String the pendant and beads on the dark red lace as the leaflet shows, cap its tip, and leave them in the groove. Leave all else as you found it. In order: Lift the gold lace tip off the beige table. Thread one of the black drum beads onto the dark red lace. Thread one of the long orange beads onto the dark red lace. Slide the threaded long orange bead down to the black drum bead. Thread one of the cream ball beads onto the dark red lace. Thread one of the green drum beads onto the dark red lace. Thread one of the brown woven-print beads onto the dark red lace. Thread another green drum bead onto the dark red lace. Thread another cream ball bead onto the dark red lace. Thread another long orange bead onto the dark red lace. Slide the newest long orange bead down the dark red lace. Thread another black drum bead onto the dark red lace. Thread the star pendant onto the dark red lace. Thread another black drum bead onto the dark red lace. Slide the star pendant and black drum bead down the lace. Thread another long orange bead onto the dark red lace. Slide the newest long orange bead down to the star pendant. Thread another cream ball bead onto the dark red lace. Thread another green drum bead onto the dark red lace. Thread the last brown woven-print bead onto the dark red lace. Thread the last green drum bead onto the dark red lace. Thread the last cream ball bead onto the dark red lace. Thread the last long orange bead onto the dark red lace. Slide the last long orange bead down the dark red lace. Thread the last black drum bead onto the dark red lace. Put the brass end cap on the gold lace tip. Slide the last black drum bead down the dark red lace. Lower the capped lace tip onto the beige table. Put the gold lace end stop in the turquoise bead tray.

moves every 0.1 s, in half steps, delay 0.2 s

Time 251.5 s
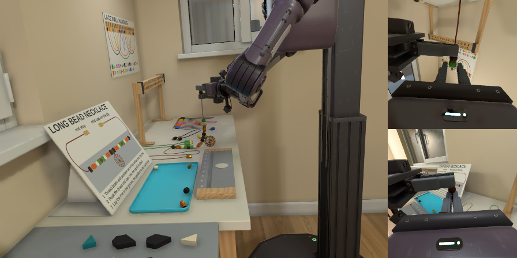C514 R504547580422500437437501578004e619501643 L504536583437500577423500437023e534518458

L502490498498500500500
hold
hold
L502498498500500500477
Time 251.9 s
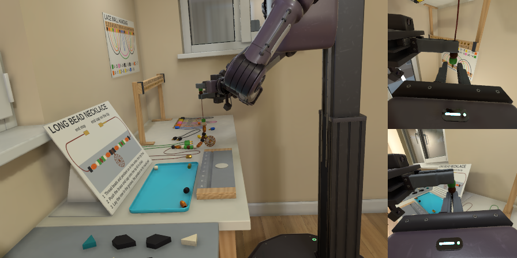C514 R504547580422500437437501578004e619501643 L504535583437502577423498437023e534518458

hold
hold
hold
hold
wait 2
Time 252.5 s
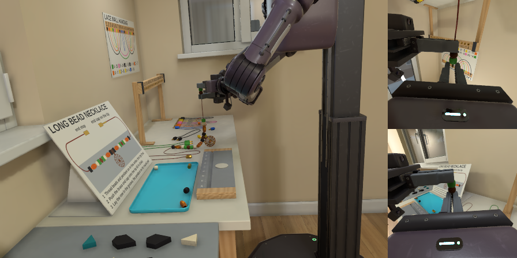C514 R504547580422500437437501578004e619501643 L504535583437502577423498437004e534518458

hold
R502498498500500500510
R502498498500500500509
hold
